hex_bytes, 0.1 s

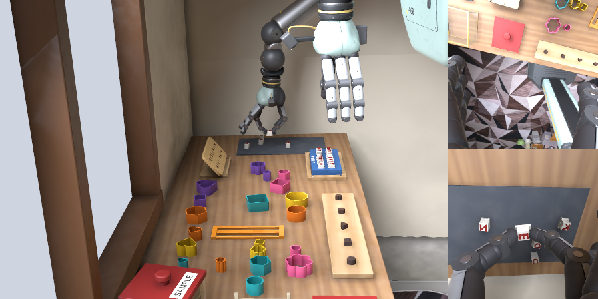R 115 654 2025, -7 100 2, -100 -7 -3, 11, tips 0 -15 145, 23 87 140, 0 14 146, -23 90 139. L 183 317 1127, 0 100 0, -8 0 100, 126, tips 0 76 145, 23 -74 147, 0 -74 147, -23 -74 147. Base. Camera 726, -2 33 94, 100 5 0

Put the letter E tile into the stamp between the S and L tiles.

8697C17EF7E7804612FFF800800800800800800800800800800800800800800800800800800000800800800800800800800800800800800800800800800
